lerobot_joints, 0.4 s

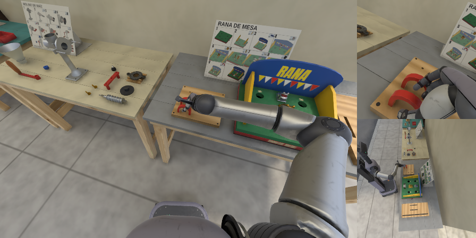R joints 91 43 77 109 -136 -53 110, 554 -14 25, 13 47 -88, 96 -27 0, 26, tips 12 12 104, 12 65 105, 6 37 62, -8 34 55. Torso joints 714. Base. Camera 123 1 527, 58 2 -82, 3 -100 0
{"j1.pos": 91.0, "j2.pos": 43.2, "j3.pos": 77.2, "j4.pos": 109.0, "j5.pos": -135.6, "j6.pos": -53.1, "j7.pos": 110.2, "grip.pos": 32, "thumb_x.pos": 12.3, "thumb_y.pos": 12.5, "thumb_z.pos": 103.9, "index_x.pos": 12.1, "index_y.pos": 65.5, "index_z.pos": 105.2, "middle_x.pos": 5.7, "middle_y.pos": 36.5, "middle_z.pos": 61.7, "ring_x.pos": -8.1, "ring_y.pos": 34.0, "ring_z.pos": 55.1, "t1.pos": 714.3, "forward.pos": 0.0, "left.pos": 0.0, "turn_left.pos": 0.0}

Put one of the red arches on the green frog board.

{"j1.pos": 90.9, "j2.pos": 43.2, "j3.pos": 77.2, "j4.pos": 109.0, "j5.pos": -135.7, "j6.pos": -53.1, "j7.pos": 110.2, "grip.pos": 23, "thumb_x.pos": 12.3, "thumb_y.pos": 17.0, "thumb_z.pos": 103.9, "index_x.pos": 12.1, "index_y.pos": 61.0, "index_z.pos": 105.2, "middle_x.pos": 5.7, "middle_y.pos": 36.6, "middle_z.pos": 61.9, "ring_x.pos": -8.1, "ring_y.pos": 33.6, "ring_z.pos": 54.7, "t1.pos": 714.3, "forward.pos": 0.0, "left.pos": 0.0, "turn_left.pos": 0.0}
